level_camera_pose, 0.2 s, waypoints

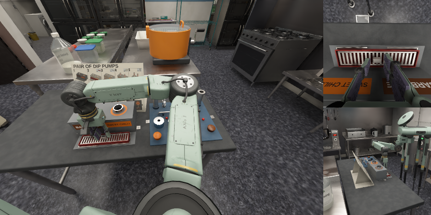R -287 476 309, 0 100 0, -100 0 -9, 35. Base. Camera 1335, 0 69 72, 100 0 0
R428619327500600500400500491035 B500500500

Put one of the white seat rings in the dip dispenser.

R429606327500600500400500492035
